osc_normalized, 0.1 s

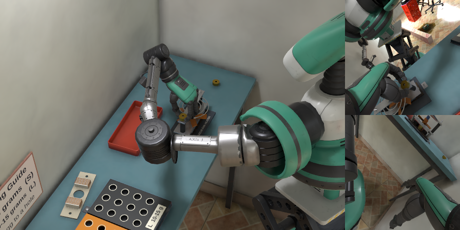R 262 -200 693, 0 0 -100, 71 71 0, 96, tips 15 -12 123, 21 106 124, 4 106 125, -12 107 122, -28 104 102. L 435 206 919, 0 0 -100, 90 43 0, 19, tips 15 -29 124, 24 -63 125, 6 -62 125, -10 -40 64, -21 -39 57. Base. Camera -554 938 2123, 59 -41 -70, -57 -82 0

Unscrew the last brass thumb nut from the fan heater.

[0.000, 0.000, 0.000, 0.000, 0.000, 0.000, -1.00, 0.000, 0.000, 0.000, 0.000, 0.000, 0.000, 0.000, 0.000, 0.000, 0.000, 0.000, 0.000, 0.000, 0.000, 0.000, -0.002, 0.004, -0.003, -0.002, 0.002, 0.040, 0.92, 0.004, 0.006, 0.003, 0.000, 0.000, 0.000, 0.000, 0.000, 0.000, 0.000, 0.000, -0.013, 0.004, 0.000, -0.008, 0.000, 0.000, 0.000]
